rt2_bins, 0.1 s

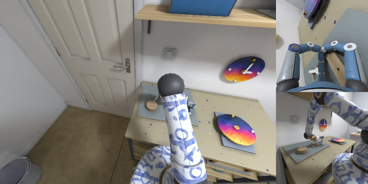R 519 -105 36, 8 -88 -47, -5 47 -88, 12, tips 0 -13 131, 14 6 132, -14 5 132. Base. Camera 17 171 685, 65 17 -74, 25 -97 0

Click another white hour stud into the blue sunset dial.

0 128 128 127 128 128 128 255 128 128 128 128 128 128 128 128 128 128 128 128
